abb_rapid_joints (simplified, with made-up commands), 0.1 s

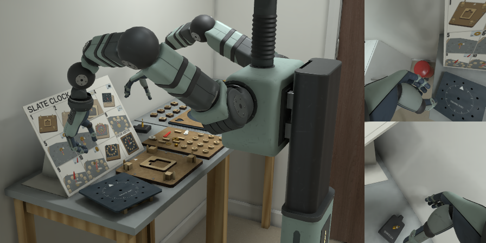R joints 118 -3 -38 67 -43 -9 10, 665 -292 144, 0 -1 -100, 99 17 -1, 81, tips 13 -10 103, 18 89 104, 3 90 105, -11 90 102. L joints 156 46 26 110 63 -30 16, 432 306 207, -23 -51 -83, -51 -66 55, 23, tips 13 -22 105, 18 -57 105, 3 -57 105, -10 -58 102. Torso joints 716. Base. Camera -424 1337 741, 45 -83 -34, -88 -48 0
T_ROB_R: MoveAbsJ [118.5,-2.6,-38.2,66.8,-43.4,-8.7,9.9], v10, fine, tool0;
T_ROB_R: g_MoveTo 80.6;
T_ROB_R: Set_thumb [12.5,-10.4,103.3];
T_ROB_R: Set_index [17.8,89.0,104.3];
T_ROB_R: Set_middle [3.3,89.6,105.3];
T_ROB_R: Set_ring [-10.5,89.9,102.2];
T_ROB_L: MoveAbsJ [155.9,45.8,26.0,109.8,63.1,-30.0,16.0], v10, fine, tool0;
T_ROB_L: g_MoveTo 23.2;
T_ROB_L: Set_thumb [12.8,-21.6,104.6];
T_ROB_L: Set_index [17.6,-57.4,105.1];
T_ROB_L: Set_middle [3.5,-57.5,105.1];
T_ROB_L: Set_ring [-10.4,-58.2,102.2];
Set_torso [716.3];
Set_base [0.0,0.0,0.0];

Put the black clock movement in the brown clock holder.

T_ROB_R: MoveAbsJ [113.8,-1.9,-37.1,66.3,-41.8,-4.9,7.8], v300, fine, tool0;
T_ROB_L: MoveAbsJ [148.9,48.5,25.1,110.1,59.1,-26.2,21.7], v300, fine, tool0;
T_ROB_L: Set_thumb [12.9,-21.2,104.6];
T_ROB_L: Set_index [17.6,-57.6,105.2];
T_ROB_L: Set_middle [3.5,-57.6,105.1];
T_ROB_L: Set_ring [-10.5,-58.2,102.2];
Set_base [-0.1,0.0,0.0];
